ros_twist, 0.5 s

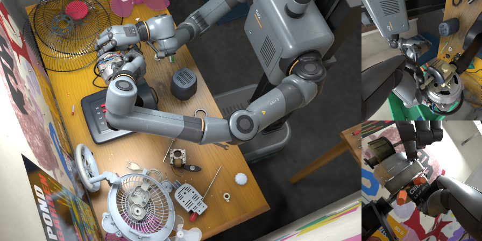R 678 -88 394, 84 -8 -54, 54 18 82, 0, tips 15 43 123, 24 48 124, 6 48 121, -14 43 56. L 625 -5 439, 32 -84 -43, 94 22 27, 0, tips 18 -36 107, 25 -53 108, 6 -44 75, -13 -40 66. Base. Camera 676 587 1384, -16 -35 -93, -94 33 4

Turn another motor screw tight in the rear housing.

right_twist: {linear: {x: 0.000, y: 0.000, z: 0.000}, angular: {x: 0.00, y: 0.00, z: 0.00}}
right_gripper: {position: 0.000}
right_thumb: {thumb_x: 0.000, thumb_y: 0.000, thumb_z: 0.000}
right_index: {index_x: 0.000, index_y: 0.000, index_z: 0.000}
right_middle: {middle_x: 0.000, middle_y: 0.000, middle_z: 0.000}
right_ring: {ring_x: 0.000, ring_y: 0.000, ring_z: 0.000}
left_twist: {linear: {x: -0.002, y: -0.001, z: -0.005}, angular: {x: 0.12, y: -0.92, z: -0.01}}
left_gripper: {position: 0.000}
left_thumb: {thumb_x: -0.001, thumb_y: -0.006, thumb_z: -0.003}
left_index: {index_x: -0.002, index_y: 0.005, index_z: -0.003}
left_middle: {middle_x: 0.000, middle_y: 0.000, middle_z: -0.007}
left_ring: {ring_x: 0.000, ring_y: 0.000, ring_z: -0.007}
cmd_vel: {linear: {x: 0.000, y: 0.000}, angular: {z: 0.000}}
